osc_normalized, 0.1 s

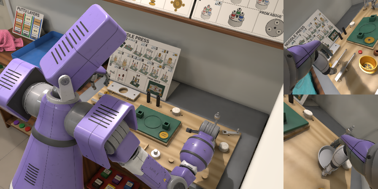R 508 -376 32, 0 0 -100, 99 13 0, 94, tips 15 -9 124, 24 103 125, 6 96 125, -10 40 66. L 468 196 161, 0 1 -100, -91 42 0, 47, tips 15 -16 124, 24 -78 125, 6 -77 125, -10 -41 66. Base. Camera -414 -585 1100, 65 39 -65, 52 -85 1

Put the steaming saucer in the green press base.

[0.000, 0.000, 0.000, 0.000, 0.000, 0.000, -0.57, 0.000, 0.037, 0.006, -0.006, -0.017, -0.001, 0.000, -0.021, 0.000, 0.000, -0.002, -0.014, 0.000, 0.000, 0.000, 0.000, 0.000, 0.000, 0.01, 0.000, 0.000, 0.000, 0.000, 0.000, 0.000, 0.000, 0.000, 0.000, 0.000, 0.000, 0.000, 0.000, 0.000, 0.000]
